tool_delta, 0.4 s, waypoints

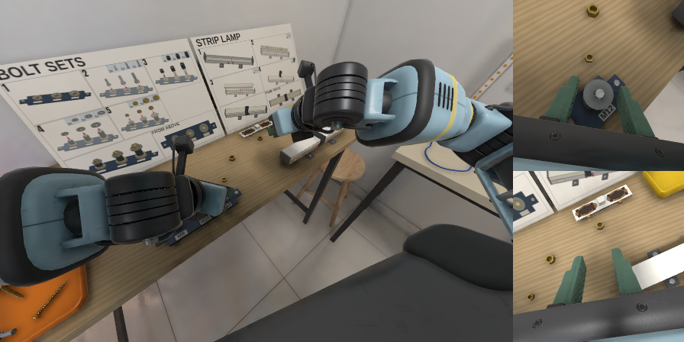R 59 262 383, -30 70 65, 91 1 41, 33. L -91 331 239, 19 74 64, 96 -1 -28, 48. Base. Head -20 48. Camera 1178, 0 74 67, 100 0 0

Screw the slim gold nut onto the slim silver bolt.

R500500500 L522497492502488489500 B500500500
